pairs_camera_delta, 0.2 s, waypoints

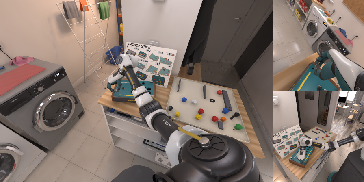R -139 -6 747, -1 73 69, -99 8 -10, 14, tips 15 34 124, 24 62 125, 6 63 125, -10 43 56, -22 42 51. Base. Head -38 42. Camera 611, 2 -73 -68

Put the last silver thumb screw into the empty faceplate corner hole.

position x=+1 y=+0 z=+1 rotation rx=+0.0 ry=-0.3 rz=+0.3 grip=-13 thumb thumb_x=+0 thumb_y=+8 thumb_z=-2 index index_x=+0 index_y=-2 index_z=-1 middle middle_x=+0 middle_y=-6 middle_z=-2 ring ring_x=+0 ring_y=+0 ring_z=+0 little little_x=+1 little_y=-1 little_z=+1 | base forward=+0 left=+4 turn_left=+0.5
